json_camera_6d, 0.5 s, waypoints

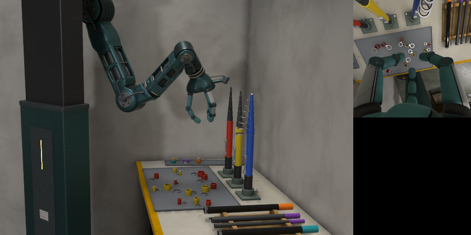R 103 1 1576, 18 98 9, -50 17 -85, 38, tips 0 -27 153, 24 14 153, -24 14 153. Base. Camera 548, 1 -99 -17
{"arm": {"position": [0.103, 0.001, 1.576], "rotation": [0.850, -0.106, -0.516, -0.497, 0.166, -0.852], "gripper": 0.038, "thumb": [0.000, -0.027, 0.153], "index": [0.024, 0.014, 0.153], "middle": [-0.024, 0.014, 0.153]}, "base": [0.000, 0.000, 0.000]}

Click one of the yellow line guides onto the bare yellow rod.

{"arm": {"position": [-0.003, 0.144, 1.623], "rotation": [0.957, 0.018, -0.289, -0.288, 0.158, -0.945], "gripper": 0.038, "thumb": [0.000, -0.028, 0.153], "index": [0.023, 0.013, 0.153], "middle": [-0.023, 0.013, 0.153]}, "base": [0.000, 0.000, 0.000]}
